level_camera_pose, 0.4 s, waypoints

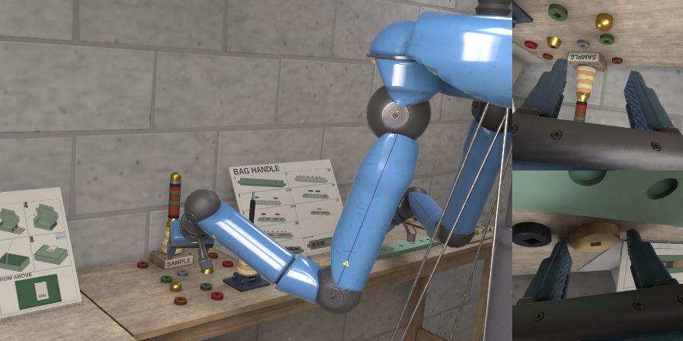R 399 601 1934, -63 75 22, -34 0 -94, 61. L -129 493 1389, -19 69 69, -96 0 -26, 63. Base. Camera 622, 2 20 98, 100 -8 0
R600650733437575522466500406061 L468623597481569569404500474063 B500500500

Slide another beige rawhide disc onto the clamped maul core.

R600650733437575522466500406042
